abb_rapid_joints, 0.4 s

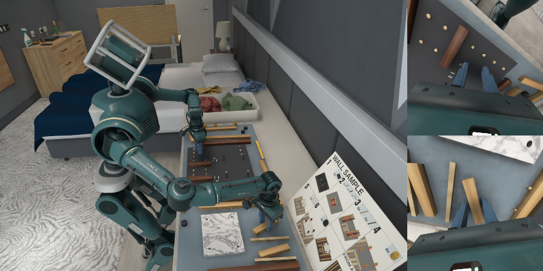R joints 68 42 -70 59 74 -86 -13, 572 -365 34, 0 0 -100, -46 89 0, 32. L joints 67 32 -78 124 -108 100 -70, 331 79 86, 1 0 -100, -36 93 0, 32. Torso joints 378. Base. Camera 352 -1030 858, 1 85 -53, 100 -4 -5
T_ROB_R: MoveAbsJ [68.2,42.2,-70.4,59.1,74.2,-85.5,-13.0], vmax, fine, tool0;
T_ROB_R: g_MoveTo 32.1;
T_ROB_L: MoveAbsJ [66.7,31.7,-78.5,123.8,-107.7,99.7,-70.4], vmax, fine, tool0;
T_ROB_L: g_MoveTo 32.1;
Set_torso [378.2];
Set_base [0.0,0.0,0.0];

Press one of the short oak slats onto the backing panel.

T_ROB_R: MoveAbsJ [67.8,42.1,-70.4,58.8,74.0,-85.1,-13.1], vmax, fine, tool0;
T_ROB_R: g_MoveTo 0.0;
T_ROB_L: MoveAbsJ [62.7,48.9,-73.0,131.8,-105.9,98.5,-51.0], vmax, fine, tool0;
Set_base [0.0,-0.1,0.0];
